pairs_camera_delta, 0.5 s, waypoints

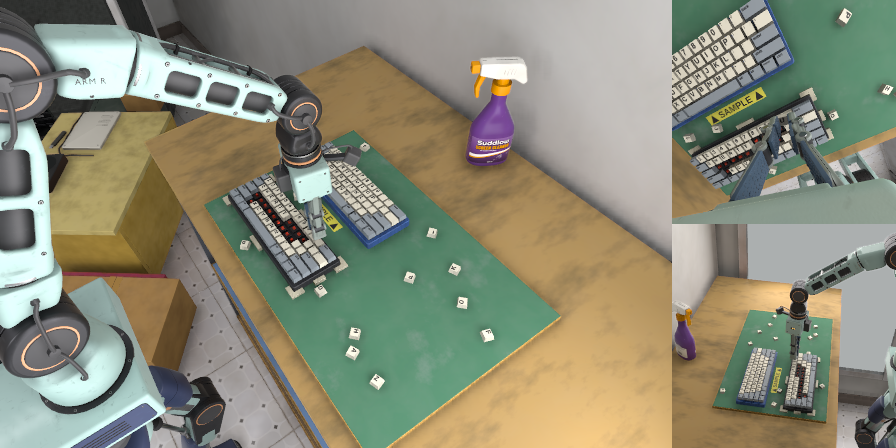R -38 2 908, 9 63 78, 35 71 -61, 15. Base. Camera 1754, -8 -63 -77

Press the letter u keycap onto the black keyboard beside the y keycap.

position x=-62 y=-31 z=+44 rotation rx=-1.1 ry=-8.4 rz=-9.6 grip=-1 | base forward=+0 left=+0 turn_left=+0.0
